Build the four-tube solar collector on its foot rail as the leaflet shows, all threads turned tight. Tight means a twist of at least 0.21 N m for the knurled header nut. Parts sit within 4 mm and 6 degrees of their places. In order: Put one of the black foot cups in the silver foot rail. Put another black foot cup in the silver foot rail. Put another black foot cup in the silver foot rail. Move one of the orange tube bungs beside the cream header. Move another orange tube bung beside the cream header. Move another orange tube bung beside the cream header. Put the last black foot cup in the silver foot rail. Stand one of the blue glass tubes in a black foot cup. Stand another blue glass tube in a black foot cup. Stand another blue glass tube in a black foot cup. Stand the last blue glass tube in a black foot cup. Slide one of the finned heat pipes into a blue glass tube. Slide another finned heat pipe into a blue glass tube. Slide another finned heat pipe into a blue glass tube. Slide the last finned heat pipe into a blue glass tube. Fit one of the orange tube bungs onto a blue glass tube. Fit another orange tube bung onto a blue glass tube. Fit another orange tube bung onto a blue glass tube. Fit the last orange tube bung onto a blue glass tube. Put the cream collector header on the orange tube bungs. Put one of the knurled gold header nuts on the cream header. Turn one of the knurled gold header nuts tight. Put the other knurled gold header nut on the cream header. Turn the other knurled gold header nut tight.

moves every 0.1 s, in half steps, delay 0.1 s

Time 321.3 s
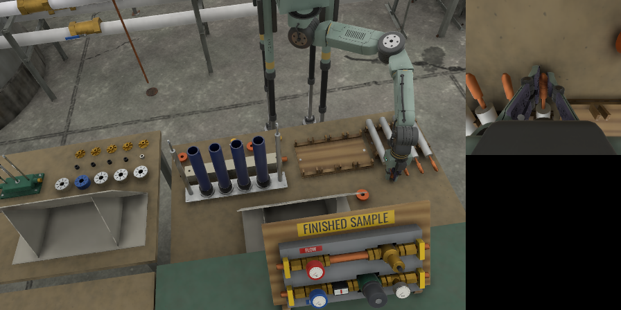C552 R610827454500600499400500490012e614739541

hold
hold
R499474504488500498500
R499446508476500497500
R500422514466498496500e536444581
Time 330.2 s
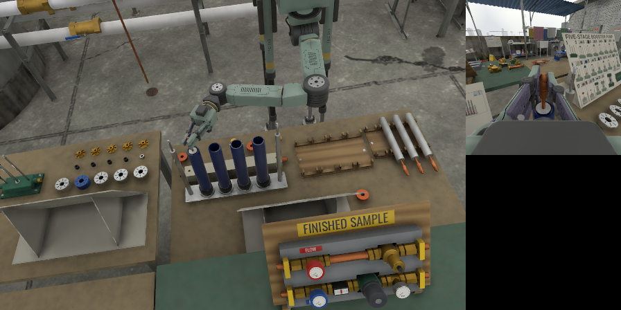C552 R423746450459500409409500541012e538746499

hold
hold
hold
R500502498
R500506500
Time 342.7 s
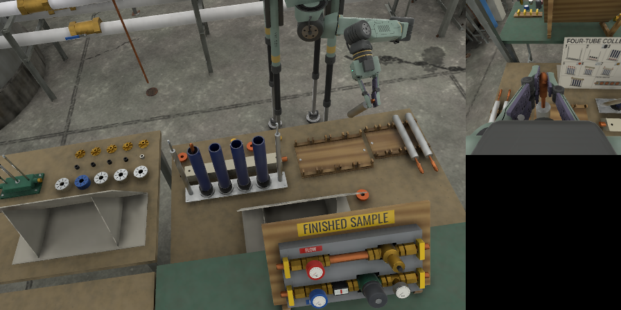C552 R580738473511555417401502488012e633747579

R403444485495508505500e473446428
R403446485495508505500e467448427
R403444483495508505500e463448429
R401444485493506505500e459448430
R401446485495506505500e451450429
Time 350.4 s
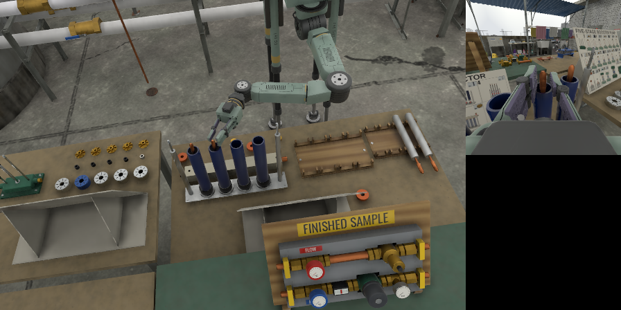C552 R446752460459500409409500541024e562755512

R505498509
hold
hold
hold
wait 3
R531494506509496495510
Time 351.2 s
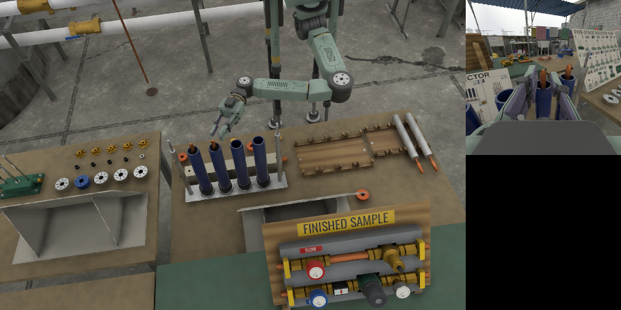C552 R448750463459500409409500541024e563755512

R567488515519492492500e545476510
R592482520525488491500e561468514
R602482521529486492500e568466517
R606488520531486492500e568472523
R609490518532486490500e571476525
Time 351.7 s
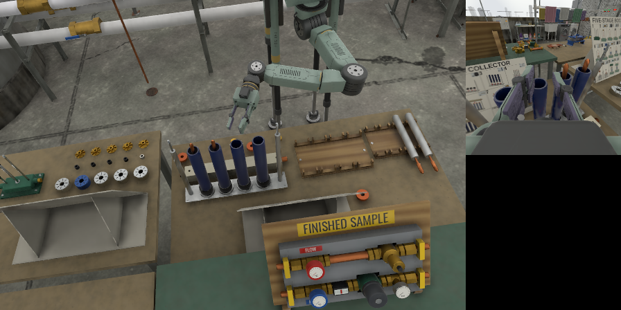C552 R467747468467520408406499533034e574749514

R609494518530488490500e569482531
R609500516529488492500e570486535
R611504513529486492500e569492539
R611510513527486491500e565498541
R612514511527488493500e566506547
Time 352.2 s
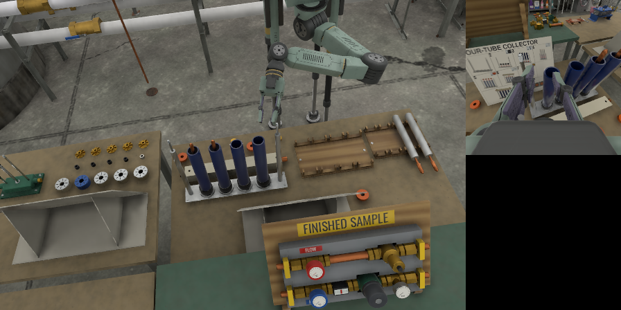C552 R496746472480545413402499522034e593745523

R610520508527490493500e564510551
R610524504527490493500e563510555
R609530502525490495500e561516558
R607534500523490495500e553522557
R605540498521490495500e551528559
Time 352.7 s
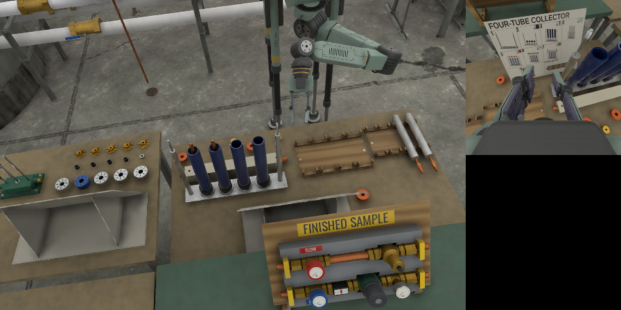C552 R524752474489564424401500513034e610748537

R601544495519492496500e545528560
R600548493518492498500e544528564
R598550491518494498500
R596554490516494498500
R592556490516494498500
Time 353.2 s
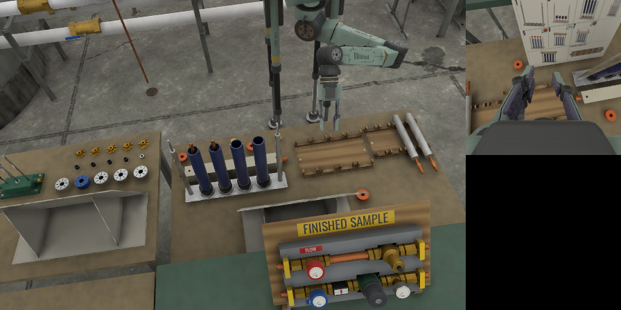C552 R550764472495576435400500507034e621756553

R594556488516494498500
R594556488517494496500e517512541
R592556488517494496500
R592554488519492496500
R595554486521492497500
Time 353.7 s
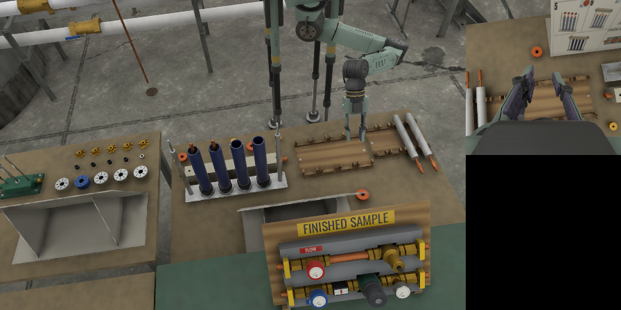C552 R574779469500585447400501502034e627763565

R597554484521492495500e505498511
R593554486521494495500e503492504
R595552484521492495500e502488498
R593550484521492495500
R595550484523492493500
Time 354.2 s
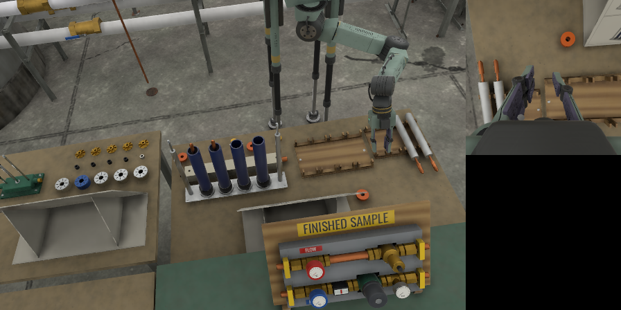C552 R599794465506593465400505496034e627763567

R595550484525492493500
R593548482525492493500
R593548480525492491500e480478451
R591546482525492491500e476474449
R585540483523492491500
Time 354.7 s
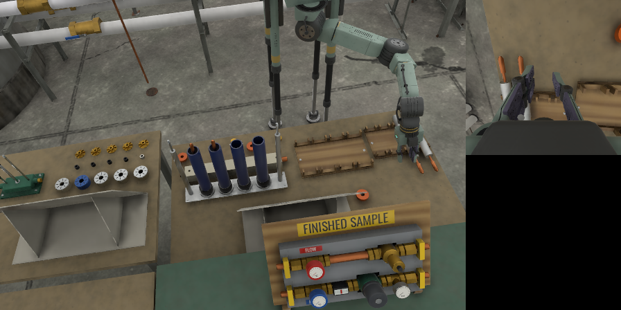C552 R624807460513598488401512492034e624759558

R567532484519494492500
R546524488513496494500
R525512493507498495500
hold
R500500498
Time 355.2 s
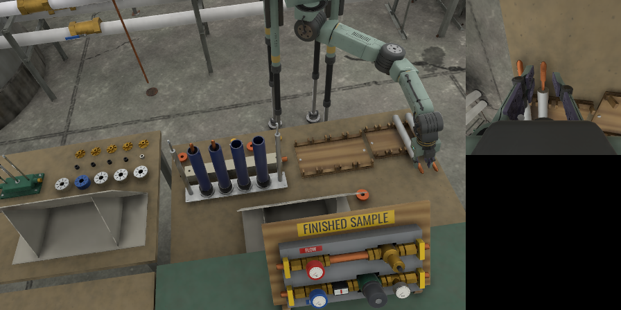C552 R638814458517599502402517489034e617756547

R498500498
hold
hold
R502522498
R506542499
R508552499
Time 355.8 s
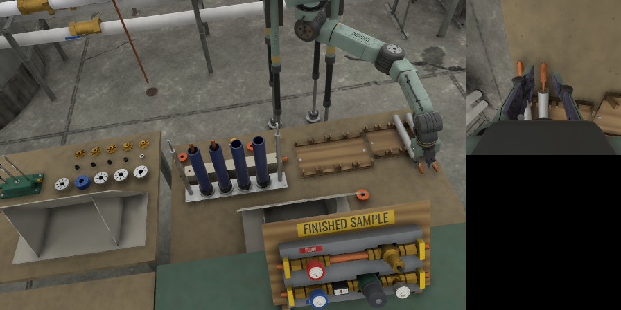C552 R638815458518598502402518490034e617756546

R508544499
R506536501
R506530503
R504516501
hold
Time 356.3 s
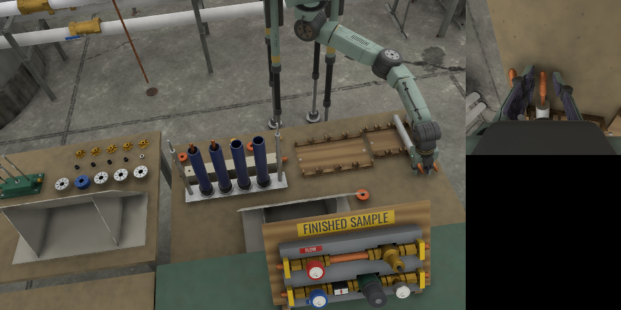C552 R640826458518598502402518490034e616762546

hold
R500500500500500500466
hold
hold
hold
hold
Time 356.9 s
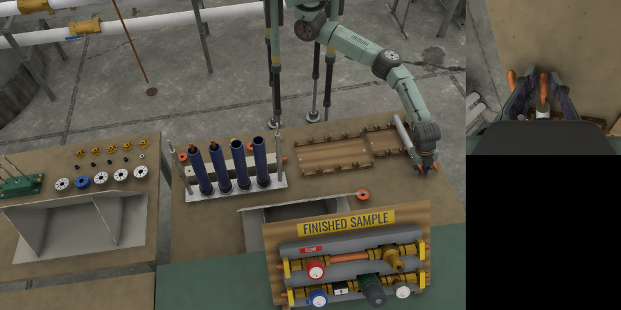C552 R640827458518598502402518490021e615762546

hold
hold
hold
hold
hold
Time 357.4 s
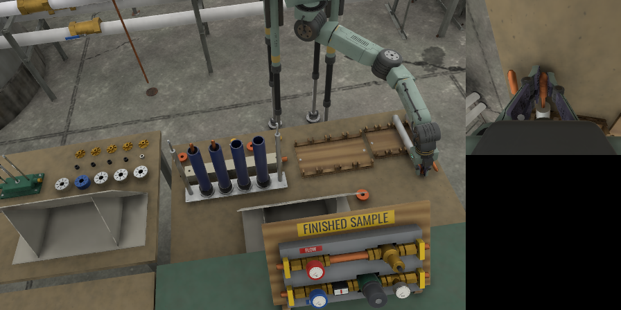C552 R640827458518598502402518490012e615762546

R499472504488500498500e528488536
R499444510474500499500
R500422516466500498500
R499416520464500497500
R497414524462500497500
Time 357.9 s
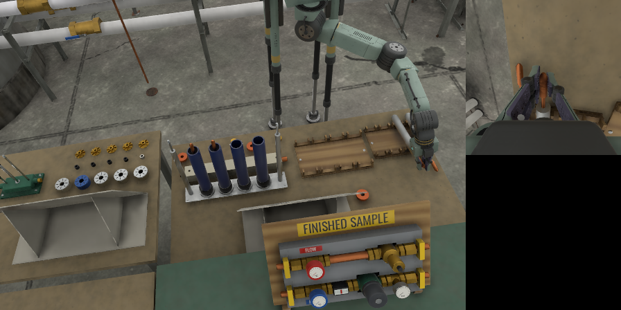C552 R640817459519597487402518487012e623761558

R496416530462500497500e535506599
R495418536462500497500e528508596
R497418542462500497500e520514595
R494420548464502497500e512522596
R496418550464502497500e506524596
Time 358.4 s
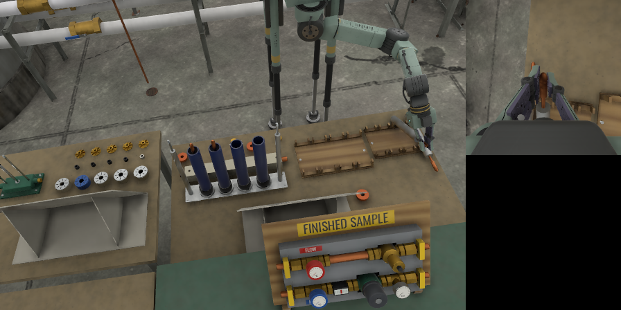C552 R639795468523585453403516481012e632764584

R496412550466500498500e501518583
R494406546472500498500e499508566
R485400538476500497500e500496546
R474400531478502497500e502486533
R450412516484504500500e505480511
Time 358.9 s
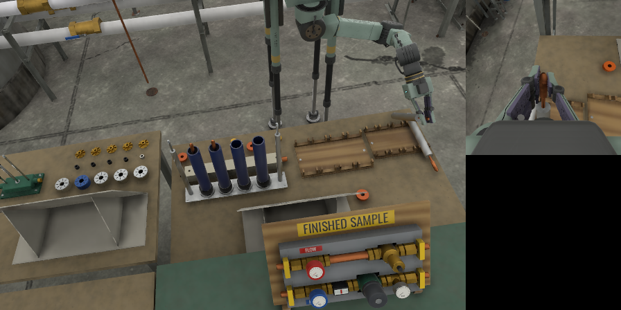C552 R637771480525568431403512477012e632767604

R427424503488506502500e506478487
R410436492490506503500e506474469
R407444488492506501500e507472461
R403444487492506501500e508466457
R405444488492506501500e506466452
